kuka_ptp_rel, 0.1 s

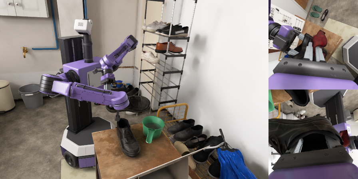R joints 122 46 53 88 25 -113 -72, 431 -158 774, -56 62 -55, -71 -70 -7, 76. L joints 141 5 75 106 96 53 -25, 372 -174 814, 39 -45 -80, -81 25 -54, 11. Torso joints 419. Base. Camera 951 -834 1277, -46 77 -43, 84 54 6

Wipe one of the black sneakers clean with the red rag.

R: PTP_REL {A1 0.13, A2 0.09, A3 0.09, A4 0.10, A5 -0.33, A6 0.25, A7 -0.29}
R: GRIP(94.0)
L: PTP_REL {A1 -1.35, A2 2.99, A3 -1.24, A4 -0.45, A5 0.29, A6 0.29, A7 -4.27}
L: GRIP(6.2)
